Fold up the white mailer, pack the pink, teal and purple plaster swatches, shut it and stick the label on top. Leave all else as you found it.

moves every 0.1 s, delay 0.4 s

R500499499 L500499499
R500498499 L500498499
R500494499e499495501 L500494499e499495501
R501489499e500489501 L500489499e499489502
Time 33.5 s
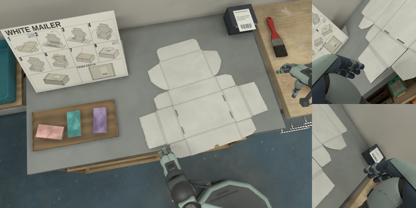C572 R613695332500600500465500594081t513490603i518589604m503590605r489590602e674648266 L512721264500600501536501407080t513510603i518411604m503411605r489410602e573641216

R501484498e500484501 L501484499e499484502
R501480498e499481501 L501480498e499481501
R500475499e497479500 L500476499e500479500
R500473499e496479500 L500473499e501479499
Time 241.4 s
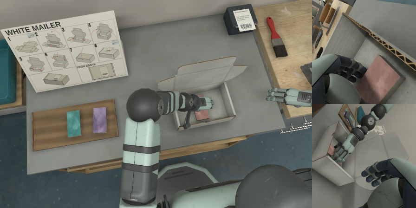C572 R609707320477593528405472516067t512499605i518579605m503579606r490580602e641613268 L545745325497599514402500479068t513501605i518420605m503421605r489420602e491640291

L456484494
L449494493
L448498492
L448499492
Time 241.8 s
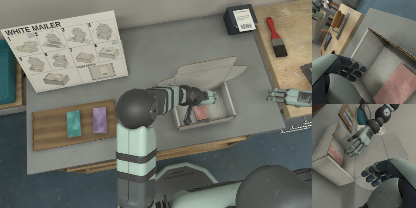C572 R609707320477593528405472516067t512499605i518579605m503579606r490580602e641613268 L542727324497599514402500479071t513503605i518419605m503419605r489419602e486625284

L448499492500501500500
L448499493
L448499493
L447499493
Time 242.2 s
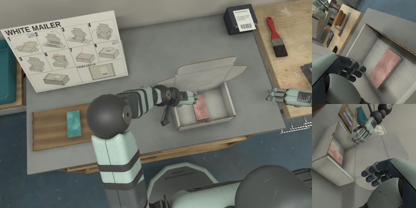C572 R609707320477593528405472516067t512499605i518579605m503579606r490580602e641613268 L521723321498599514402501479071t513503605i518419605m503419605r489419602e472619278

L447499492e472502484
L448499492e473504484
L448500493500501501500e476505485
L448501493
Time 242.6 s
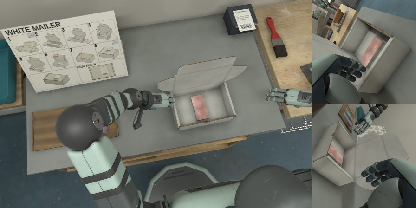C572 R609707320477593528405472516067t512499605i518579605m503579606r490580602e642613268 L498722318498599514402501480071t513503605i518419605m503419605r489419602e459618272

L448502493
L448503493
L448505493
L449507493500501500500
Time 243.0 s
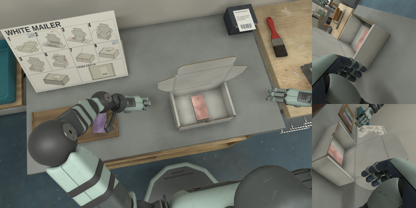C572 R609707320477593528405472516067t512499605i518579605m503579606r490580602e642613268 L475722315498599514402500481071t513503605i518419605m503419605r489419602e447619264

L449508492
L449508492m500499500r500499500
L449508493500500500500
L449508493
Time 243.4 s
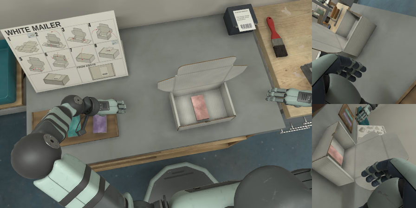C572 R609707320477593528405472516067t512499605i518579605m503579606r490580602e642613268 L452724311497599514402500481071t513503605i518419605m503419605r489419602e438623259

L449508493
L453507494500501500500
L471504496
hold
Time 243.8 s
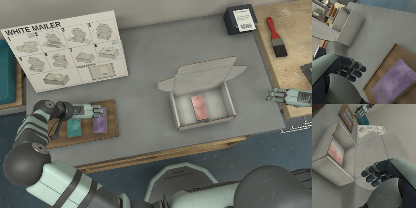C572 R609707320477593528405472516067t512499605i518579605m503579606r490580602e642613268 L429728308498599514402501482071t513503605i518419605m503419605r489418602e430633255

hold
L502498499
L501501499t500499500i500501500m500501500r500502500
L499513498500499501500t500497500i500502500
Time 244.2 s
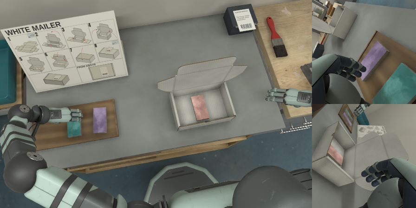C572 R609707320478593528405472516067t512499605i518579605m503579606r490580602e642613268 L410731305499599514401501483071t513503605i518419605m503418605r489418602e423646252

L498525497t500490501i500505501m500503500
L498527498500499501500t499500500i500501500m500501500
L499523499t500495500i500503500m500502500
L501519499t500504499i500498499m500500499
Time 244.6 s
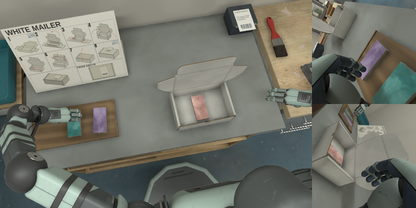C572 R609707320477593528405472516067t512499605i518579605m503579606r490580602e642613268 L410731305498599514401501483071t513503605i518419605m503418605r489418602e423646252

L501516498m500500499
L501509498m500499500
hold
hold
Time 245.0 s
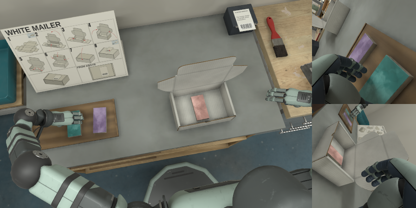C572 R609707320478593528405472516067t512499605i518579605m503579606r490580602e642613268 L409742305497599513402499482064t513498605i518422606m503420605r489420602e423654254

Lt500496500i500505500m500505500r500504500
Lt500494500i500506500r500506500
Li500506500m500505500
Lt500495500i500507500m500505500r500506500
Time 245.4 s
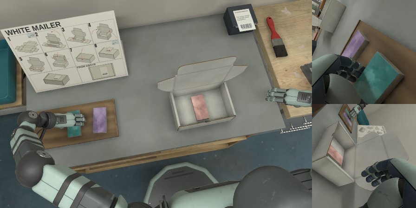C572 R609707320478593528405472516067t512499605i518579605m503579606r490580602e642613268 L409747304497599514402499482068t513501604i518421605m503420605r489420602e422657254

Lt500495500i500507500m500505500r500505500
Lt500495500m500505500r500505500
Lt499500500i500506500m500505500r500505500
Lt500495500i500503500m500501500r500501500
Lt500484499i500508500m500503500r500502500
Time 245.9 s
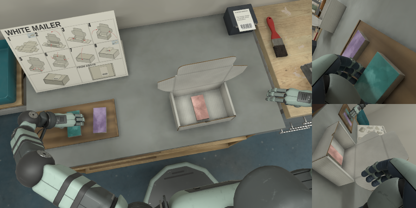C572 R609707320478593528405472516067t512499605i518579605m503579606r490580602e642613268 L409747304497599514402499482057t513495604i517426605m503426605r489426602e422657254

Lt501474496i500512499m500504499r500502500
Lt501474496i500514499m500506499r500503500
Lt501474495i500516498m500509498
Lr501504500
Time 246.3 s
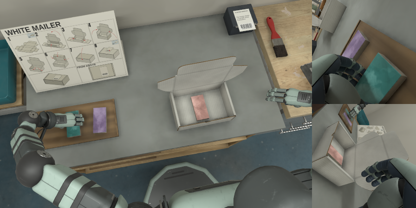C572 R609707320478593528405472516067t512499605i518579605m503579606r490580602e642613268 L409747304497599514402499482052t513495604i517429605m503430605r489430602e423657254

hold
hold
L500488499
L500475499
L502460500
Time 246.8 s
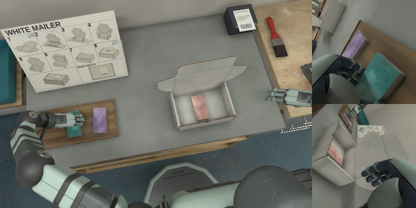C572 R609707320478593528405472516067t512499605i518579605m503579606r490580602e642613268 L409747304497599514402499482049t513491604i517429605m503429605r489429602e422657254

L507451500
L523457500
L539471500500499500500e514459498
L548485501e517465501
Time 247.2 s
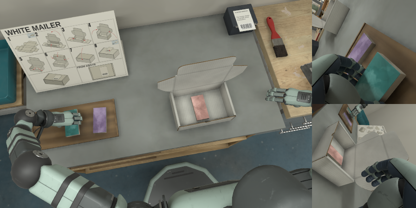C572 R609707320478593528405472516067t512499605i518579605m503579606r490580602e642613268 L409740304497599514402499482049t513491605i518429605m503429605r490429602e423653253

L552494501
L554498501
L554499500500499500500
L554499500
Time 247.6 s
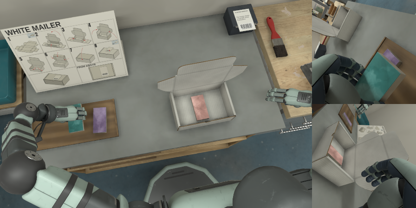C572 R609707320478593528405472516067t512499605i518579605m503579606r490580602e642613268 L421724305496599514402499481049t513491605i518429605m503429605r490429602e427634251

L554498501t499475495i500516499m501508499
L554498501
L554499501500499499500
L553499501e517494512
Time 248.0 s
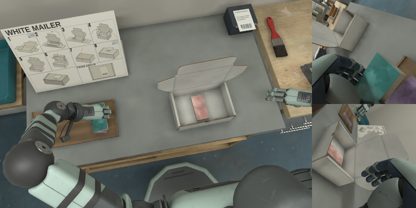C572 R609707320478593528405472516067t512499605i518579605m503579606r490580602e642613268 L445723307496599514402499480049t513491605i518429605m503429605r490429602e436623255

L553499500e519495513
L553499501500500500500e522496515
L553499502500499500500
L553498504t501474495i499515498
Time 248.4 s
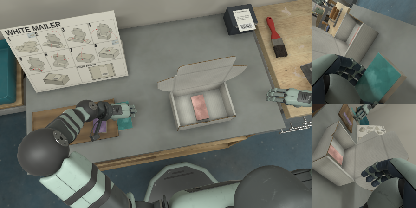C572 R609707320478593528405472516067t512499605i518579605m503579606r490580602e642613268 L469723308496599514402499479049t512492604i518430605m504429605r490429602e445618260

L552499507
L551499510
L550499513
L550500514
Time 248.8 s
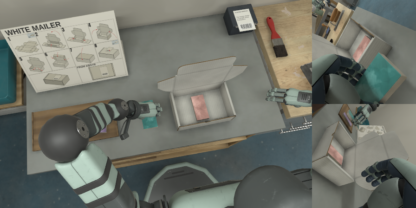C572 R609707320478593528405472516067t512499605i518579605m503579606r490580602e642613268 L493723310496599513402499478049t512492604i518430605m504429605r490429602e454616267

L550500514
L550500514t502474495
L549502514
L542511512
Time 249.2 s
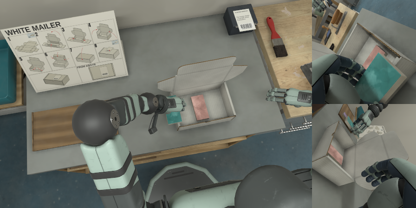C572 R609707320477593528405472516067t512499605i518579605m503579606r490580602e642613268 L516723316496599513402499478049t512492604i517430605m504429605r490429602e469616275

L533518510
L518513505
hold
hold
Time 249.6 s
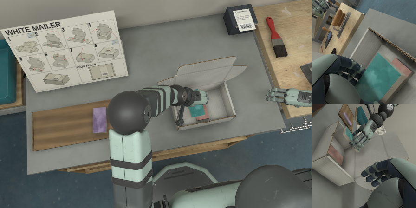C572 R609707320477593528405472516067t512499605i518579605m503579606r490580602e641613268 L538725323496599513402499478049t513492604i517430605m504429605r490429602e484620281

L498498498
hold
hold
L500513499
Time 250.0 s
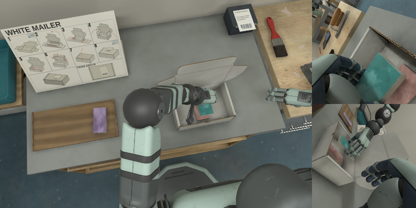C572 R609707320477593528405472516067t512499605i518579605m503579606r490580602e641613268 L545729326496599513402499478049t513492604i517430605m504429605r490429602e491627285

L501526497
L500528497
L500524498500500499500
L500517497
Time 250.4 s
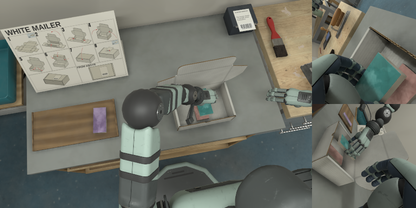C572 R609707320477593528405472516067t512499605i518579605m503579606r490580602e641613268 L545730326496599514402499478049t513492604i517430605m504429605r490429602e491626285

L499511498t501480497i500511499m500506499r500503500
L499505498t500493500i500504500m500502500r500501500
Lt500501500i500499500m500499500r500499500
L500499499
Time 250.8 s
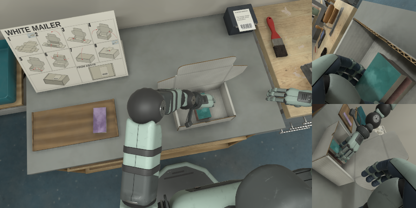C572 R609707320477593528405472516067t512499605i518579605m503579606r490580602e641613268 L546742325497599513402500478049t513492604i517430605m504429605r490429602e492636289

Li500499500m500499500r500499500
L499499499t499500500i500499500m500499500r500498500
Lt500502500i500497500m500497500r500496500
Lt500507500i500493500m500494500r500493500
Lt500508500i500493500m500493500r500493500
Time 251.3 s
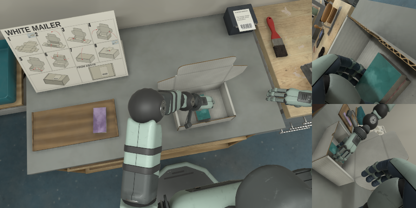C572 R609707320477593528405472516067t512499605i518579605m503579606r490580602e641613268 L546744325497599513402500478053t513494604i518428605m504428605r490428602e493638290

Lt500505500i500496500r500496500
Lm500498500
Lt500499500
hold
hold
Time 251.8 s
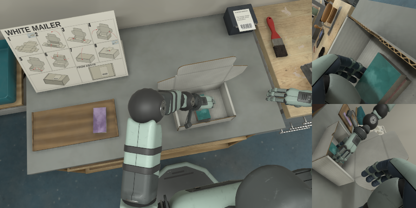C572 R609707320477593528405472516067t512499605i518579605m503579606r490580602e641613268 L546744325497599513402500478066t513501605i518421605m504422605r490421602e493638290

L499485499t500502500i500498500m500498500r500498500
L499470499
L497458498
L491453497
L474465495500501500500e477473485
L456483493500502500500e466485490
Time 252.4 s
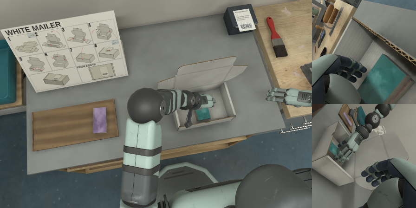C572 R609707320477593528405472516067t512499605i518579605m503579606r490580602e641613268 L546740325497599514402500478069t513502604i518420605m504420605r490420603e492636289

L447494493500502500500
L445498493
L445499492500502500500
L447498492
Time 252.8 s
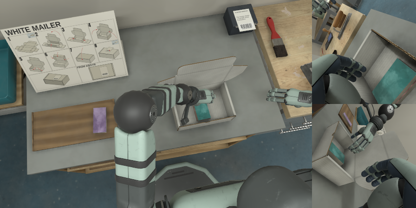C572 R610707320477593528405472516067t512499605i518579605m503579606r490580602e641613268 L538724323497599514402500479071t513503604i518419605m504419605r490419602e487622282

L447498492500502500500
L446499492
L446499492500501500500
L446500492500502500500
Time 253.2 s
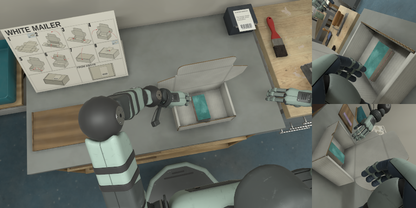C572 R609707320477593528405472516067t512499605i518579605m503579606r490580602e641613268 L514723320498599514402500482071t513503604i518419605m504419605r490419602e471619278

L446503492
L446505493499501500500
L446506493499502500500
L447508492r500499500
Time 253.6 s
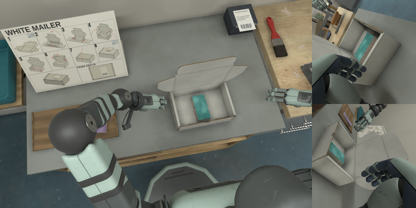C572 R609707320477593528405472516067t512499605i518579605m503579606r490580602e642613268 L490722316498599514401500484071t513503604i518419605m504419605r490419602e457618271

L447510492500501501500
L447510492501502501500i500499500
L448510492
L451509493500501500500
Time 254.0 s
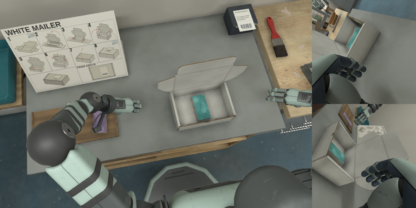C572 R609707320477593528405472516067t512499605i518579605m503579606r490580602e642613268 L466725313499599514401500487071t513503604i518419605m504419605r490419602e446621265

L470505495
hold
L501499499
hold
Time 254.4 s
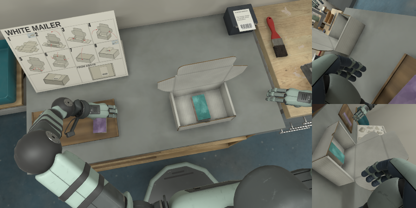C572 R609707320477593528405472516067t512499605i518579605m503579606r490580602e642613268 L443730309498599514401500489072t513503604i518418605m504419605r490418603e437628262

L501499500
hold
L499507500500501500500t500499500r500501500
L498520500t500494501i500503501m500501500
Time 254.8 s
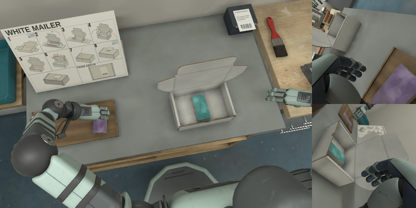C572 R609707320477593528405472516067t512499605i518579605m503579606r490580602e642613268 L438730308498599514401500489072t513503604i518418605m504419605r490418603e434632260

L498527500500501500500t500499500i500501500
L498526500t500497500i500501500
L499522500t500494500i500503500m500502500r500501500
L500519499t500501500i500501500m500501500
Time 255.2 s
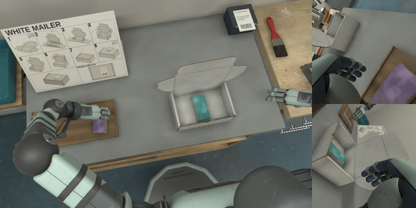C572 R609707320477593528405472516067t512499605i518579605m503579606r490580602e642613268 L438733309498599514400500490071t513502605i518418605m504419605r490418602e434633261

L500513498500500500500
L500505499
hold
hold
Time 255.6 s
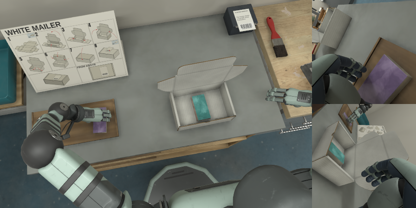C572 R609707320478593528405472516067t512499605i518579605m503579606r490580602e642613268 L437744309499599514400500491064t513497605i518421606m504420605r490419602e432642264

L501500498t500498500i500502500m500503500r500503500
Lt500497500i500503500m500505500r500504500
Lt500497500r500504500
Lt500497500i500503500m500505500r500504500
Lt500497500i500504500m500505500r500504500
Lt500497500m500505500r500504500
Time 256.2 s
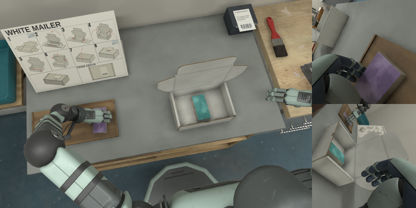C572 R609707320478593528405472516067t512499605i518579605m503579606r490580602e642613268 L437747309499599514400500491067t513500605i518421606m504421605r490420602e432645265

Lt500497500i500504500m500505500r500504500
Lt500497500i500504500m500505500r500505500
Lt500502500i500504500m499500500r500505500
Li500505500r500505500
